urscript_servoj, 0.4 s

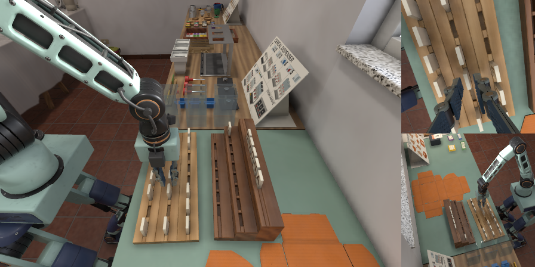R joints 24 16 29 126 -12 40 -80, 403 18 96, 1 1 -100, 100 6 1, 22. Torso joints 268. Base. Camera 518 -292 580, -3 72 -69, 100 3 -2
servoj([0.4168, 0.2794, 0.5127, 2.2011, -0.2027, 0.6984, -1.3978])
rq_move(215)
set_torso([0.268])
set_base([0.000, 0.000, 0.0000])

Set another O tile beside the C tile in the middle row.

servoj([0.4185, 0.2796, 0.5071, 2.2118, -0.2156, 0.6903, -1.4024])
